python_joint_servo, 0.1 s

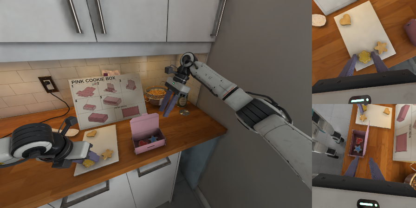R joints 83 29 -55 62 -88 104 -63, 570 -160 150, -5 42 -91, 99 13 0, 40. L joints 75 54 -78 121 -116 83 58, 477 201 24, 37 -6 -93, -15 -99 0, 58. Torso joints 377. Base. Camera 158 -21 459, 83 -20 -52, -23 -97 0
right.servo_j([1.448, 0.503, -0.961, 1.086, -1.528, 1.818, -1.096])
right.gripper.move(0.040)
left.servo_j([1.307, 0.943, -1.358, 2.117, -2.027, 1.441, 1.012])
left.gripper.move(0.058)
torso.move(0.377)
base.move(0.000, 0.000, 0.000)

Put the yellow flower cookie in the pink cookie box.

left.gripper.move(0.038)
